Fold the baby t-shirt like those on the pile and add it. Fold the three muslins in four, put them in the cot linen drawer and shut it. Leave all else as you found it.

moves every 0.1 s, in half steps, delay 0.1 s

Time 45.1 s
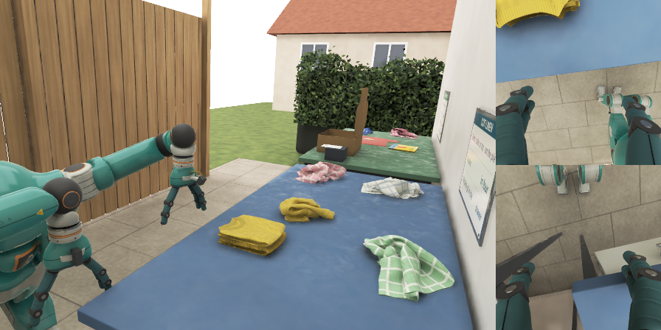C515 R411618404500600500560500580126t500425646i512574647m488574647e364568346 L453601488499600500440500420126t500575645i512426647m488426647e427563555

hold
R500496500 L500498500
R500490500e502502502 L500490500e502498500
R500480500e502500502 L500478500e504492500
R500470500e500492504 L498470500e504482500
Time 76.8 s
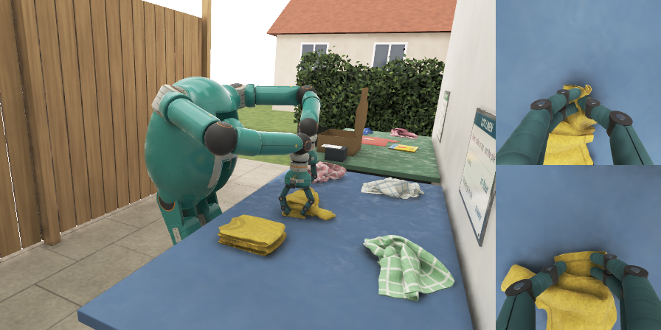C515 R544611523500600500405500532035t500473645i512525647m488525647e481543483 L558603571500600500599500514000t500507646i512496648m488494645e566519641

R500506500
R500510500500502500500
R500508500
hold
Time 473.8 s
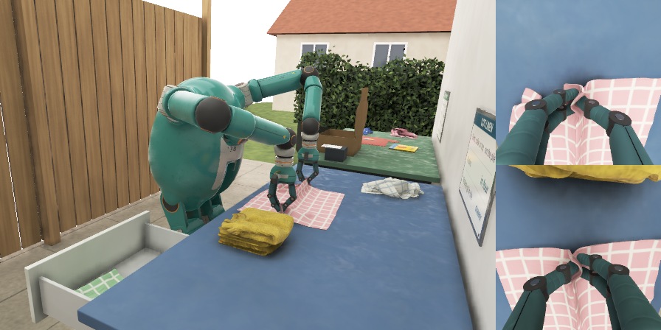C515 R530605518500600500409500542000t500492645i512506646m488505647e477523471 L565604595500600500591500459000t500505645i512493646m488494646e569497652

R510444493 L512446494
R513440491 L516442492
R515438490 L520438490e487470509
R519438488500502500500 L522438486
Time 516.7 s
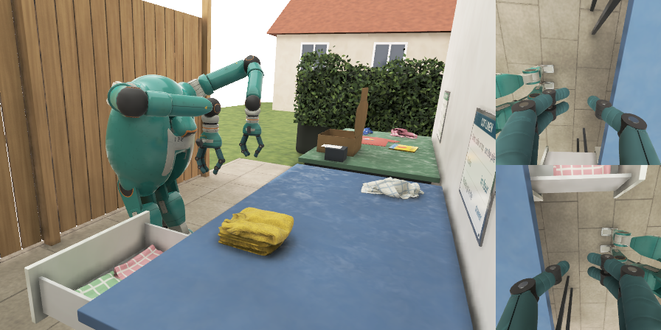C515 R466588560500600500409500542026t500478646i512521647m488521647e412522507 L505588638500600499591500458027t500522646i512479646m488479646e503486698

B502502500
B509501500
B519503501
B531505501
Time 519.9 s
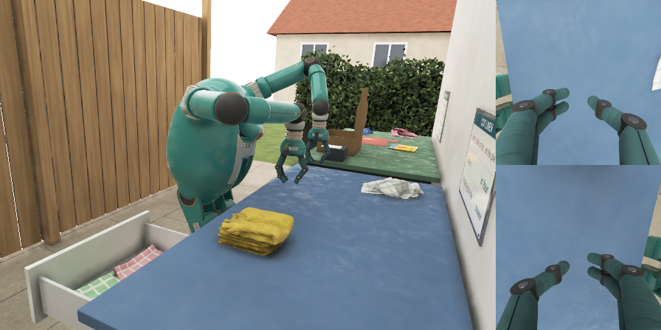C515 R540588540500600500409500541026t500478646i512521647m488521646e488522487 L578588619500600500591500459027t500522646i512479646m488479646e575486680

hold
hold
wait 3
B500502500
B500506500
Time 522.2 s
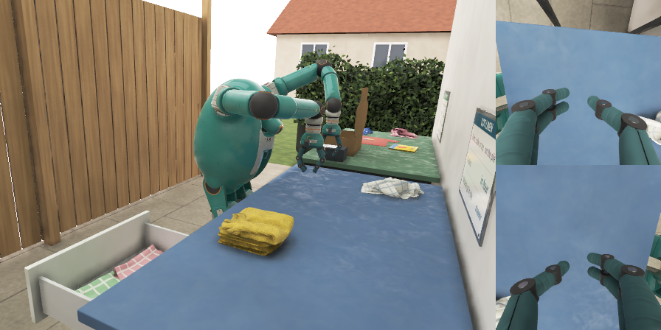C515 R566588581500600500408500540026t500478646i512521647m488521647e514522529 L604588660500600500591500459027t500522646i512479646m488479646e601486722

B502516500
B501511500
hold
hold
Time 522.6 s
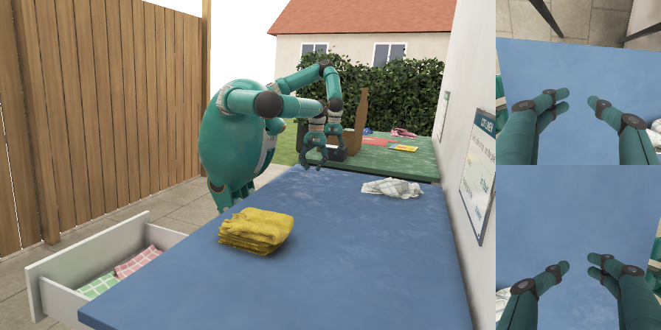C515 R569588587500600500408500540026t500478646i512521647m488521647e517522534 L607588666500600500591500459027t500522646i512479646m488479646e604486726

hold
hold
hold
hold
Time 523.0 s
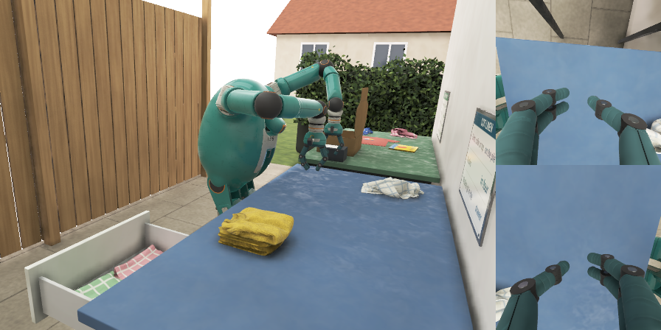C515 R568588586500600500408500540026t500478646i512521647m488521646e516522533 L606588665500600500591500459027t500522646i512479646m488479646e603486726

E491498
E472496
E455493
E454493
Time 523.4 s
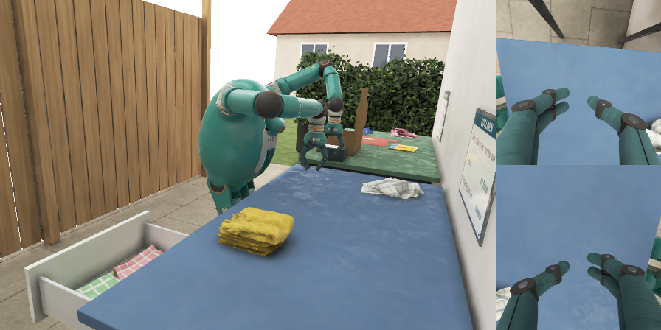C515 R568588586500600500408500540026t500478646i512521647m488521647e517522533 L606588665500600500591500459027t500522646i512479646m488479646e603486726

hold
hold
hold
hold
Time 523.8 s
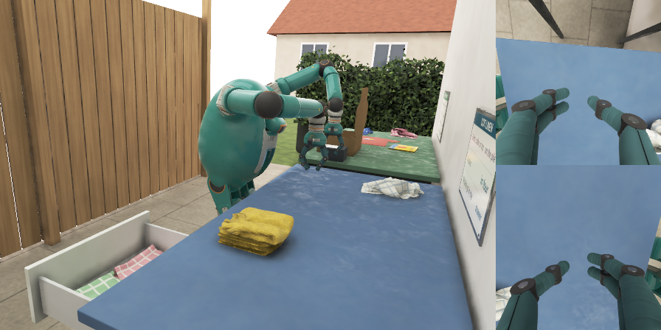C515 R569588586500600500408500540026t500478646i512521647m488521647e517522533 L606588665500600500591500459027t500522646i512479646m488479646e603486726

hold
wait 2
L509496491497506499500
L519492480496514495500
L529488467493522494500
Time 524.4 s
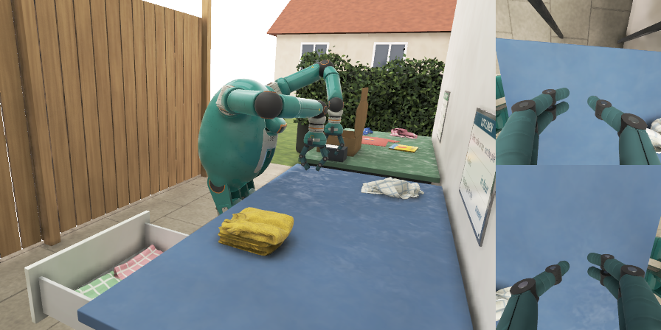C515 R568588586500600500408500540026t500478646i512521647m488521647e517522533 L608587664500600498590499456027t500522646i512479646m488479646e604486726

L535486457492528493500
L540486453491530491500
L540490453489530492500
L537492452490532493500
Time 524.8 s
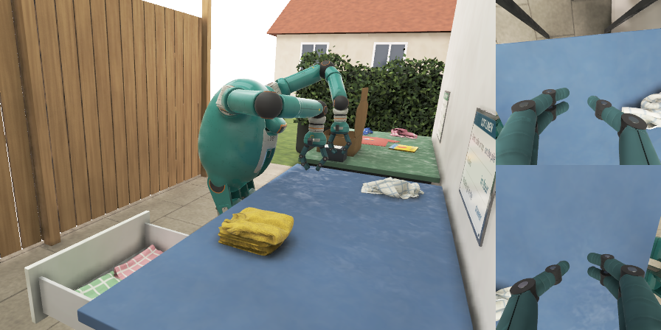C515 R569588586500600500408500540026t500478646i512521647m488521647e517522533 L616585654505599491579491439027t500522646i512479646m488479646e605488722

L534492451492532493500
L534494451491530491500
L534496451489530492500
L534498449489530492500e507516477
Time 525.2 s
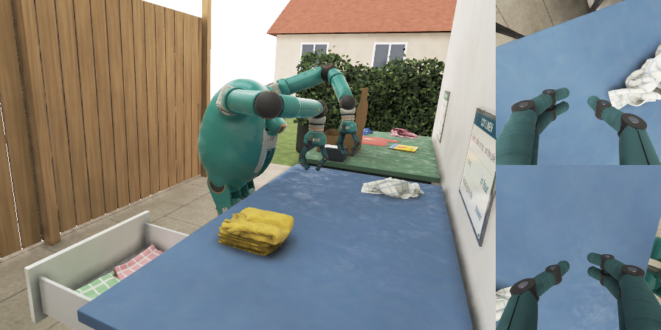C515 R569588586500600500408500540026t500478646i512521647m488521646e517522534 L623583645507598484564483425027t500522646i512479646m488479646e607491719

L533500447489530492500
L530498446489530492500
L529502449491530491500
L530502446490530487500
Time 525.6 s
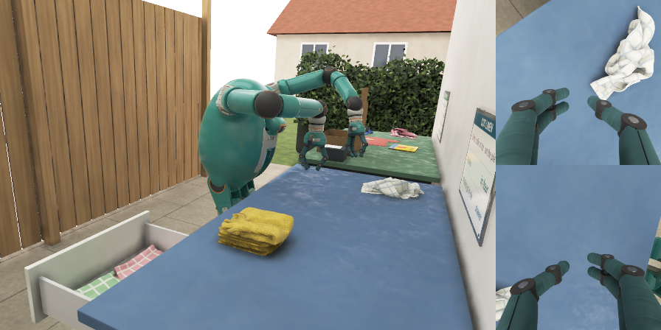C515 R568588586500600500408500540026t500478646i512521647m488521646e516522534 L631583631508596473541472413027t500522646i512479646m488479646e609497712

L527506445489528485500
L525512444489528485500
L524520443488528484500
L523528441488526484500
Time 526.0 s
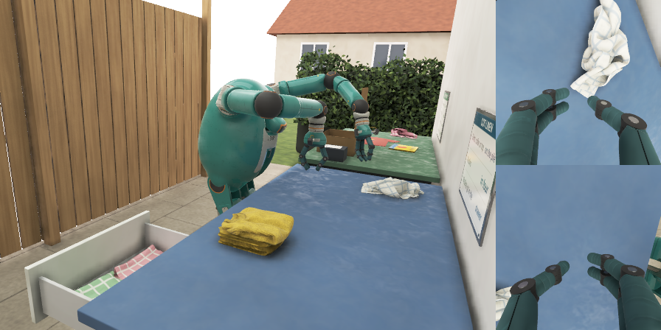C515 R568588586500600500408500540026t500478646i512521647m488521647e516522534 L636584621511593464521463410027t500522646i512479646m488479646e610502708

L522530439490526483500
L520534440490526483500
L519536441488526484500
L515532451490520487500
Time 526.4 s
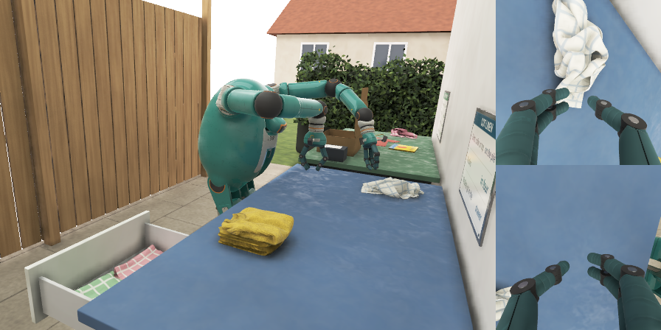C515 R569588586500600500408500540026t500478646i512521647m488521646e516522534 L641591607514588454498454411027t500522646i512479646m488479646e611512699

L510522464493514490500
L505510482
L500502496499502498500
L500500500
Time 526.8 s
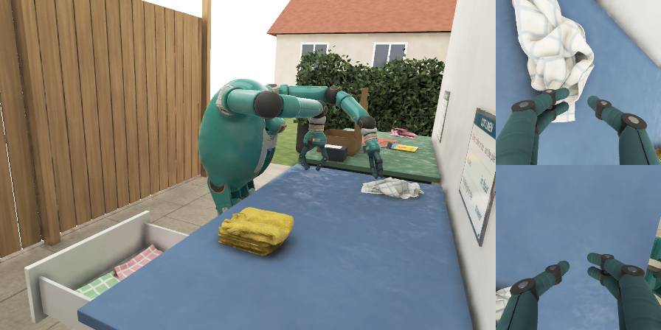C515 R569588586500600500408500540026t500478646i512521647m488521646e516522534 L644596599515584448484450415027t500522646i512479646m488479646e611519694

hold
hold
L497500495505498497500
L494500487512496492500
L491500480518494487500
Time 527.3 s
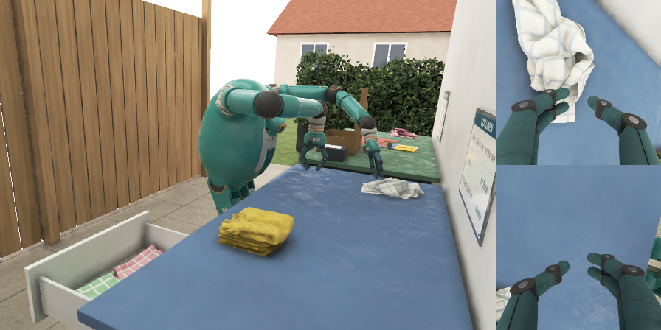C515 R569588586500600500408500540026t500478646i512521647m488521646e516522534 L643596598516585450484453413027t500522646i512479646m488479646e610519693

L490502478524492485500e474472430
L492506477526490486500e469478424
L495508480528490485500e465492426
L497510484527490483500e463506429
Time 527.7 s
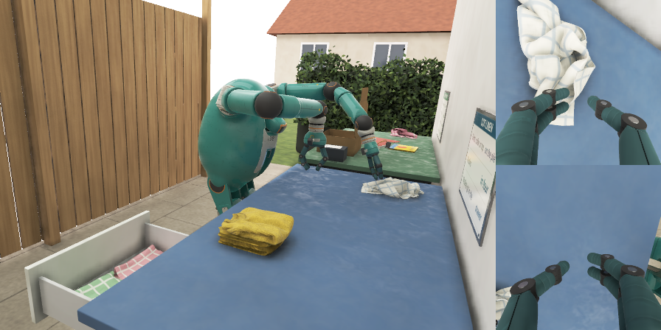C515 R568588586500600500408500540026t500478646i512521647m488521647e517522533 L641598594528591468485471405027t500522646i512479646m488479646e605514679

L500506485525490482500
L499514489522492485500
L503520492517494490500
L508522494511496495500
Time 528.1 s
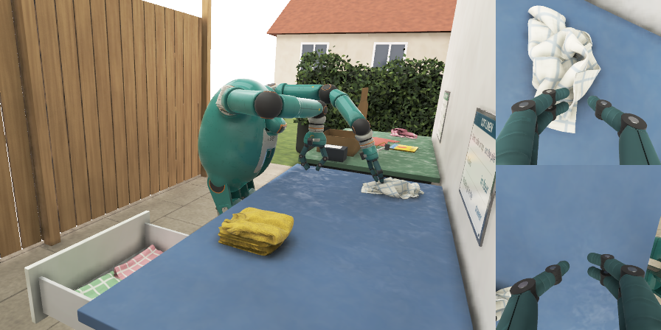C515 R568588586500600500408500540026t500478646i512521647m488521646e517522534 L641601592539591487489490401027t500522646i512479646m488479646e597517665

L511526495
L512526492
L509520491
L506512493
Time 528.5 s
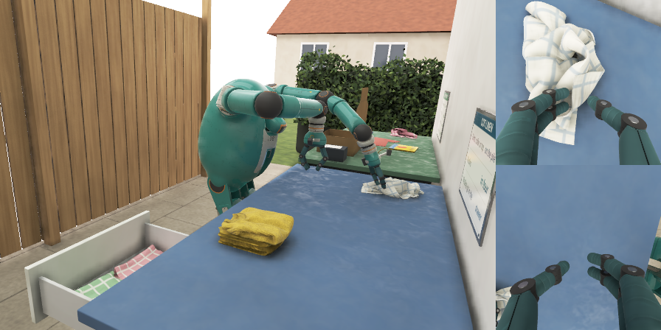C515 R569588586500600500408500540026t500478646i512521647m488521647e517522533 L644606591541591490490494401027t500522646i512479646m488479646e593524660

L502508495
L501504497
hold
hold
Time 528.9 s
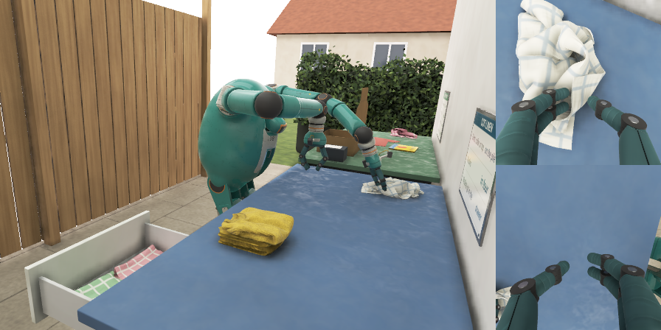C515 R569588586500600500408500540026t500478646i512521647m488521647e517522533 L644608590541591490490494401027t500522646i512479646m488479646e592527659

hold
hold
hold
hold
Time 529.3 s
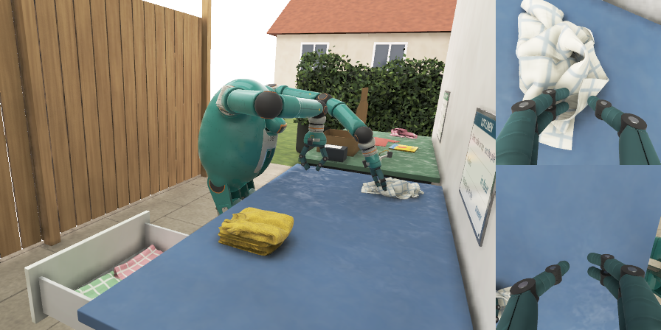C515 R569588586500600500408500540026t500478646i512521647m488521647e517522533 L644608590541591490490494401027t500522646i512479646m488479646e592527659

hold
L501502497t500494500i500504500m500504500
L503502496
L503502496i500504500m500504500
L504502498t500494499i500504500m500504500
Lt500494500i500504500m500504500
